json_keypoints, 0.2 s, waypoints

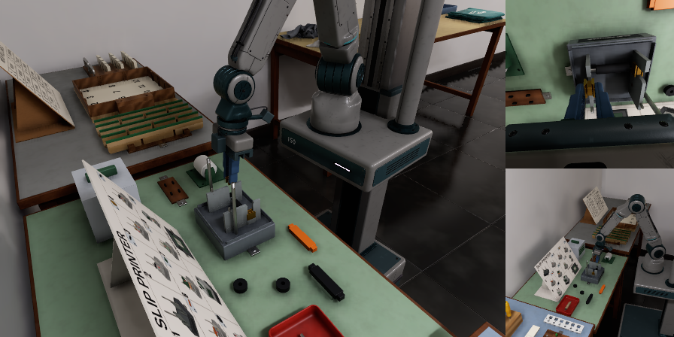R 469 29 130, 10 -1 -99, 11 99 0, 14. Base. Camera 853 615 610, -51 -66 -55, -78 62 -2
{"arm": {"points": [456.8, 30.3, 249.6, 467.4, 12.0, 130.3, 471.2, 45.4, 130.3]}, "base": [0.0, 0.0, 0.000]}

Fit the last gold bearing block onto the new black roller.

{"arm": {"points": [457.2, 29.4, 240.1, 468.5, 17.9, 120.7, 470.8, 37.7, 120.7]}}
